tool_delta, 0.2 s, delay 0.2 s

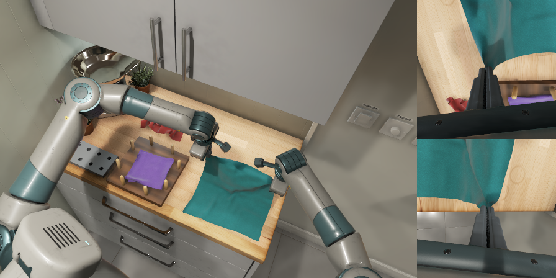R 303 954 538, 12 95 28, 41 -31 86, 2. L 55 945 655, 13 95 28, -41 31 -86, 2. Base. Camera 1092, 5 79 61, 100 -6 0

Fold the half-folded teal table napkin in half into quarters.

R496465501500500500502 L501540493500500500501 B500500500
